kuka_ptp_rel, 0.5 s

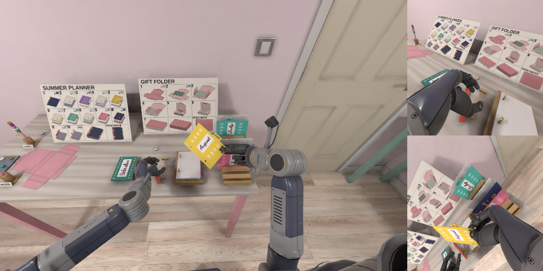R joints -11 12 16 120 22 -88 88, 495 -110 210, 41 85 -33, 57 -53 -63, 0, tips 15 41 123, 25 50 125, 4 51 125, -10 43 56, -22 42 51. L joints 69 42 -116 105 -25 -54 134, 533 147 83, 60 -48 -65, -70 -70 -13, 29, tips 15 -25 124, 24 -69 125, 6 -69 125, -10 -40 66, -21 -39 59. Torso joints 601. Base. Camera 114 -6 665, 71 -6 -70, -8 -100 0

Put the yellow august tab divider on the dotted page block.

R: PTP_REL {A1 -10.40, A2 -0.28, A3 -4.92, A4 -0.73, A5 -12.57, A6 1.22, A7 31.24}
